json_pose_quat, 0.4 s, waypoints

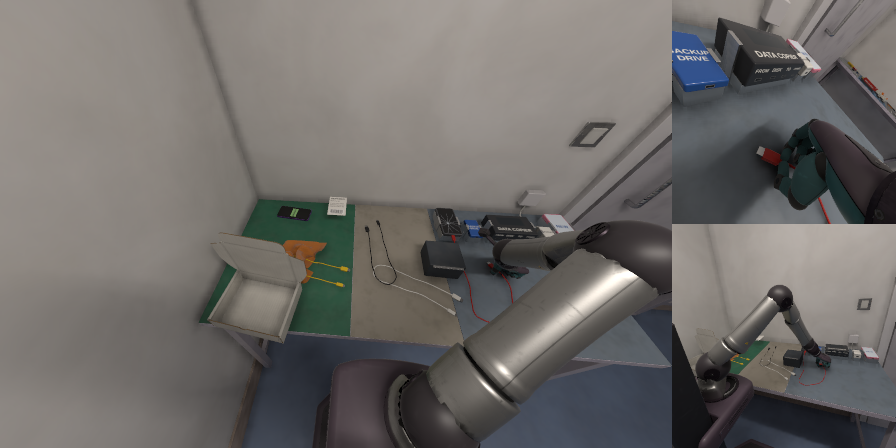R 509 -389 5, 3 0 -100, 42 -91 1, 0, tips 18 37 106, 20 52 108, 7 43 71, -10 40 63, -22 39 57. Base. Camera 22 159 729, 68 7 -73, 10 -100 0
{"arm": {"position": [0.509, -0.389, 0.005], "rotation": [0.004, 0.977, 0.213, 0.015], "gripper": 0.000, "thumb": [0.018, 0.037, 0.106], "index": [0.020, 0.052, 0.108], "middle": [0.007, 0.043, 0.071], "ring": [-0.010, 0.040, 0.063], "little": [-0.022, 0.039, 0.057]}, "base": [0.000, 0.000, 0.000]}

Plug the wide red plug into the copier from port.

{"arm": {"position": [0.494, -0.419, 0.054], "rotation": [0.011, 1.000, 0.017, 0.014], "thumb": [0.018, 0.041, 0.104], "index": [0.019, 0.049, 0.105], "ring": [-0.010, 0.040, 0.064], "little": [-0.021, 0.039, 0.057]}}
